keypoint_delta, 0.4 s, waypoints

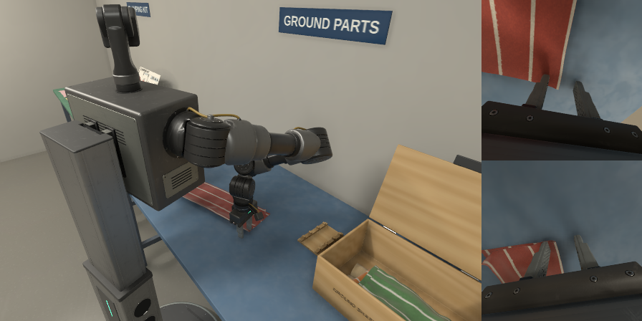R 6 785 839, 4 100 5, -62 6 -78, 42. L -319 785 1093, 4 100 6, -61 7 -79, 42. Base. Camera 803, -1 49 87, 100 1 0

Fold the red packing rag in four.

R499469507502501504493500492 L500465510495500493503501502 B500500500
